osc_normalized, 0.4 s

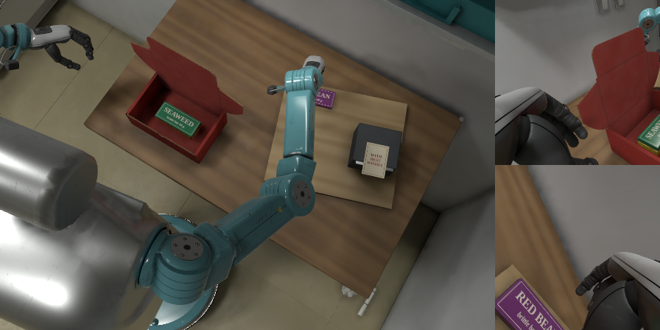R 642 -314 98, 3 -25 -97, 99 14 0, 45, tips 15 6 125, 15 87 126, 6 44 74. L 420 253 212, -5 -47 -88, -87 46 -20, 26, tips 15 -26 124, 21 -67 125, 4 -67 125. Base. Camera 34 -368 1328, 25 11 -96, 38 -92 0

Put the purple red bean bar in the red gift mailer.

[-0.002, -0.010, -0.228, 0.000, 0.000, 0.000, 0.07, 0.000, 0.000, 0.000, 0.000, 0.000, 0.000, 0.000, 0.000, 0.000, 0.000, 0.000, 0.000, 0.000, 0.000, 0.000, 0.46, 0.000, 0.000, 0.000, 0.000, 0.000, 0.000, 0.000, 0.000, 0.000, 0.000, 0.000, 0.000]
